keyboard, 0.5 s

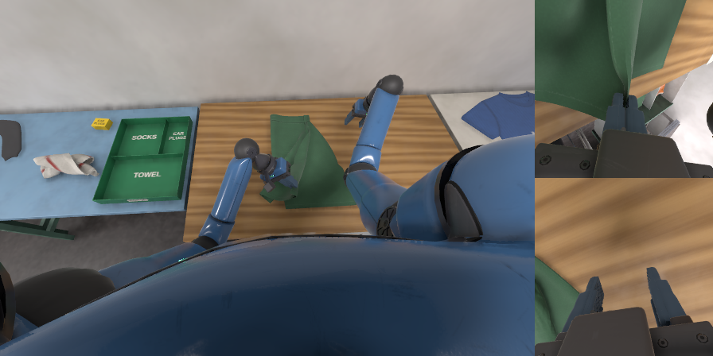R 382 647 581, -7 97 22, 99 10 -14, 55. L 93 630 276, 69 71 -17, 72 -69 4, 5. Base. Camera 894, 0 90 43, 100 0 0

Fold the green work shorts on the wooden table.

L> a43 w6 q6 x5 B -2 -7 -5.2
